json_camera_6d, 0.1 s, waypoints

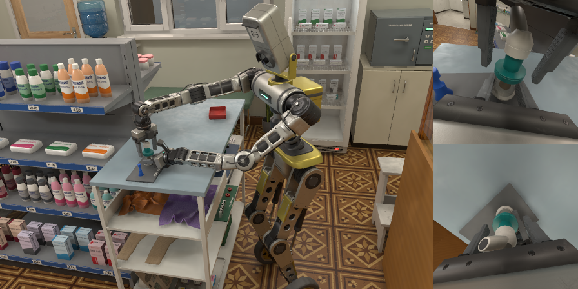R -317 30 1672, 5 88 47, 65 -39 65, 74. L -315 67 1691, -80 7 60, 52 -43 74, 43. Base. Camera 1751, -5 -88 -47
{"right": {"position": [-0.317, 0.030, 1.672], "rotation": [-0.757, -0.273, 0.594, 0.651, -0.387, 0.652], "gripper": 0.074}, "left": {"position": [-0.315, 0.067, 1.691], "rotation": [-0.315, -0.898, -0.307, 0.519, -0.434, 0.737], "gripper": 0.043}, "base": [0.000, 0.000, 0.000]}

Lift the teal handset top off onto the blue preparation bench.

{"right": {"position": [-0.317, 0.030, 1.672], "rotation": [-0.760, -0.271, 0.591, 0.648, -0.389, 0.655], "gripper": 0.040}, "left": {"position": [-0.315, 0.067, 1.691], "rotation": [-0.319, -0.898, -0.303, 0.517, -0.433, 0.739], "gripper": 0.033}, "base": [0.000, 0.000, 0.000]}
